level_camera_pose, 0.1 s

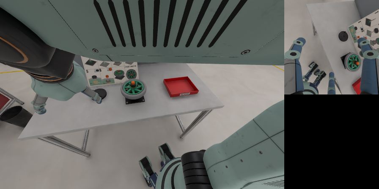R -217 214 198, -44 82 38, 62 -3 78, 142, tips 0 -82 147, 71 41 147, -71 41 147. Base. Camera 556, 0 75 66, 100 0 0
R446553299456582538562497578142t500500500i500500500m500500500 B500500500

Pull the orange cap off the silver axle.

R445554300457582538562497578142 B520520500
